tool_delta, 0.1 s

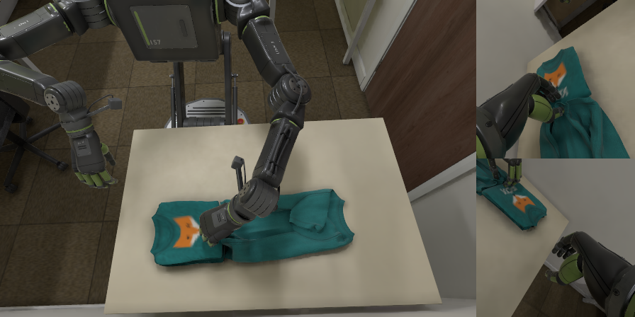R -378 665 290, 1 100 0, 18 0 -98, 40, tips 15 19 125, 21 74 125, 4 74 126, -13 75 122, -28 76 109. L -83 725 152, 1 100 0, 96 -1 27, 18, tips 16 -29 125, 21 -63 125, 4 -63 125, -12 -62 122, -28 -63 109. Base. Camera 780, -4 90 44, 100 4 0

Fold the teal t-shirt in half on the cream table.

R500500500500500500501t500500500i500500500m500499500r500500500l500499500 L501493498500500500508t499504499i500496500m500495500r500495500l500493500 B500500500
